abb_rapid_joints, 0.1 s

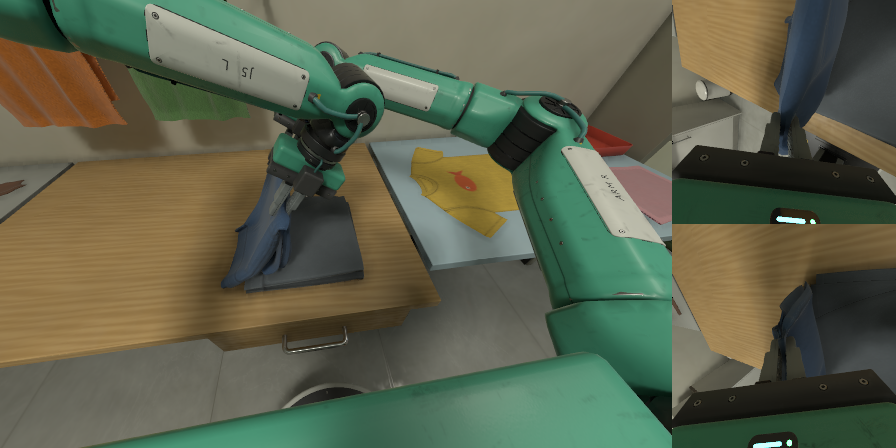R joints 100 23 -85 83 115 -69 59, 639 39 979, 0 57 -82, 0 -82 -57, 7. L joints 134 4 -114 103 -54 101 -99, 442 41 981, 0 57 -82, 0 -82 -57, 11. Torso joints 459. Base. Head -9 46. Camera 135 -13 1251, 69 -10 -72, -15 -99 0
T_ROB_R: MoveAbsJ [100.2,22.9,-85.2,82.7,115.2,-69.5,59.5], vmax, fine, tool0;
T_ROB_R: g_MoveTo 6.9;
T_ROB_L: MoveAbsJ [133.6,4.1,-113.8,103.1,-53.6,100.9,-98.8], vmax, fine, tool0;
T_ROB_L: g_MoveTo 10.7;
Set_torso [459.0];
Set_base [0.0,0.0,0.0];
Set_head [-8.6,45.8];

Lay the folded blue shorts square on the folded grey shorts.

T_ROB_R: MoveAbsJ [99.7,23.8,-85.1,83.5,115.1,-69.2,59.2], vmax, fine, tool0;
T_ROB_R: g_MoveTo 5.8;
T_ROB_L: MoveAbsJ [133.1,3.0,-113.8,102.5,-53.6,100.9,-98.3], vmax, fine, tool0;
T_ROB_L: g_MoveTo 7.6;
Set_base [0.0,0.2,0.0];
